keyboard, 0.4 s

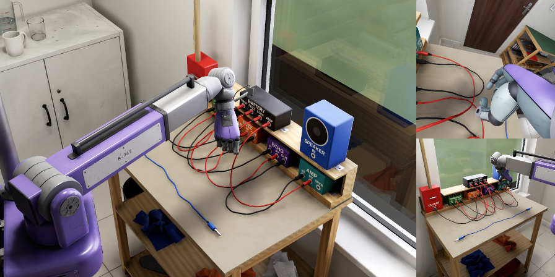R 81 1052 1327, 11 98 17, 6 16 -99, 7, tips 17 30 104, 18 66 105, 6 36 85, -9 31 76, -19 32 68. Base. Camera 2053, 0 61 80, 100 0 0

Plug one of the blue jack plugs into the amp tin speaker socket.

> a38 f33 s69 e16 x1 middle 0 0 1 ring 0 0 1 little 0 0 1
